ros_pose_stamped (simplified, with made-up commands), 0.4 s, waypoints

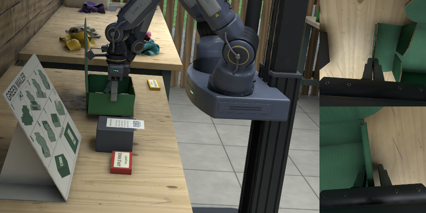R 473 -191 21, 41 -11 -91, -6 -99 9, 26. L 464 142 91, 0 1 -100, -1 -100 -1, 2. Base. Camera 566 1884 637, -14 -94 -31, -99 12 9
right_pose: {position: {x: 0.4731, y: -0.1913, z: 0.0211}, orientation: {x: 0.976, y: -0.018, z: 0.211, w: 0.051}}
right_gripper: {position: 0.0258}
left_pose: {position: {x: 0.4641, y: 0.1424, z: 0.0912}, orientation: {x: -1.000, y: 0.005, z: 0.001, w: 0.004}}
left_gripper: {position: 0.0021}
base: {forward: 0.0000, left: 0.0000, turn_left: 0.000}

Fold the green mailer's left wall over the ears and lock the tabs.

right_pose: {position: {x: 0.4745, y: -0.1902, z: 0.0096}, orientation: {x: 0.972, y: -0.021, z: 0.227, w: 0.053}}
left_pose: {position: {x: 0.4643, y: 0.1042, z: 0.1338}, orientation: {x: -1.000, y: 0.003, z: 0.002, w: -0.001}}
left_gripper: {position: 0.0000}
base: {forward: 0.0002, left: -0.0008, turn_left: 0.000}
